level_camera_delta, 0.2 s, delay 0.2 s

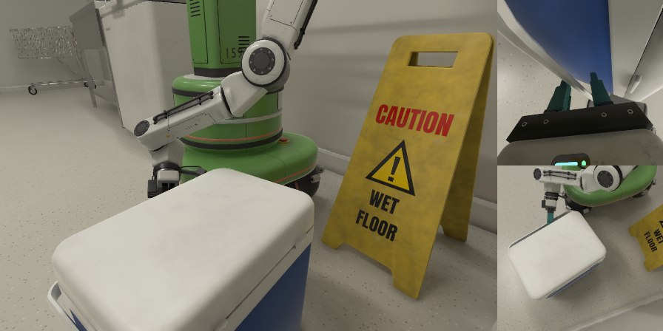R -193 374 526, 15 56 -81, 30 -81 -51, 38. Camera 591, -1 40 92, 100 2 0

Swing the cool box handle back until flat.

R500483502500499502500
